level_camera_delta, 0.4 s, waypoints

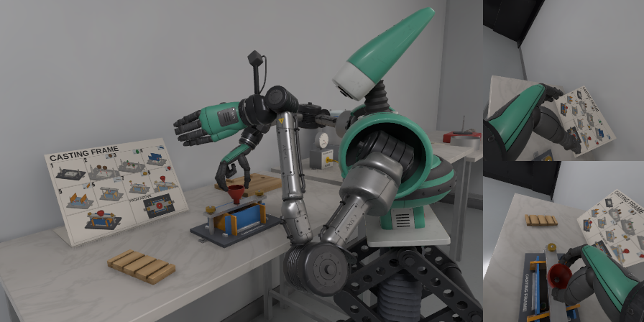R -30 314 1076, 8 97 -24, -97 3 -22, 50, tips 15 14 124, 24 79 126, 6 79 125, -10 43 56, -22 42 51. L -100 81 841, -45 23 86, 86 -14 49, 96, tips 15 12 123, 21 -106 124, 4 -106 125, -13 -107 122, -28 -104 102. Base. Camera 455, -1 21 98, 100 4 0

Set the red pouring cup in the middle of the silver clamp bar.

R500506500500500500485t501515498i499493499m500493499r500500500l501499501 L500500500
